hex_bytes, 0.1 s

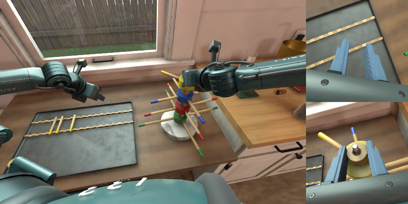R 136 300 445, -14 49 86, 99 0 17, 30. L -230 407 437, 21 85 49, 92 0 -40, 25. Base. Head 21 45. Camera 619, 0 71 71, 100 0 0

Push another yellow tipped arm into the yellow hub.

7F97FD7F670B80D86CD097476D88738847FF739C69800800800800800
